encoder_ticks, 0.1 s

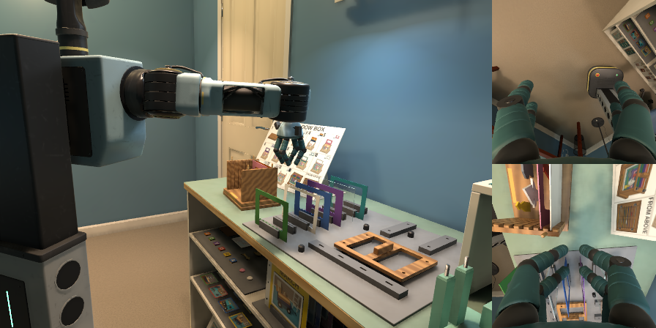R joints 83 67 -79 83 86 -93 58, 510 -422 986, 2 0 -100, 74 -67 1, 15, tips 19 -16 131, 19 15 131, -19 16 131, -19 -15 130. L joints -2 103 21 106 108 -104 111, 385 421 1133, 0 0 -100, 0 -100 0, 112, tips 19 66 131, 19 -66 131, -19 -66 131, -19 66 131. Torso joints 713. Base. Camera -534 -638 1203, 92 33 -21, 34 -94 2
2991,2805,1144,2988,3030,994,2707,15,19,-16,131,19,15,131,-19,16,131,-19,-15,130,2021,3219,2291,3254,3279,865,3310,112,19,66,131,19,-66,131,-19,-66,131,-19,66,131,713,0,0,2048

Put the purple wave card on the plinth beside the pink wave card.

2965,2893,1144,2981,3039,1012,2591,15,19,-16,130,19,15,131,-19,15,131,-19,-15,130,2020,3220,2291,3254,3280,866,3310,112,19,66,131,19,-66,131,-19,-66,131,-19,66,131,713,0,0,2048
